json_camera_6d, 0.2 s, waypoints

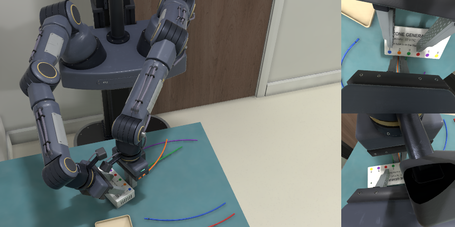R -162 204 1421, 52 25 81, 61 56 -56, 49. L -116 203 1456, -2 72 70, -66 -53 53, 8. Camera 1193, 2 -71 -70
{"right": {"position": [-0.162, 0.204, 1.421], "rotation": [0.599, -0.788, -0.145, 0.606, 0.564, -0.562], "gripper": 0.049}, "left": {"position": [-0.116, 0.203, 1.456], "rotation": [-0.751, 0.452, -0.481, -0.660, -0.533, 0.530], "gripper": 0.008}}

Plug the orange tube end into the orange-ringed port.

{"right": {"position": [-0.163, 0.209, 1.426], "rotation": [0.605, -0.784, -0.137, 0.607, 0.565, -0.559], "gripper": 0.050}, "left": {"position": [-0.116, 0.204, 1.455], "rotation": [-0.752, 0.451, -0.481, -0.659, -0.533, 0.530], "gripper": 0.014}}
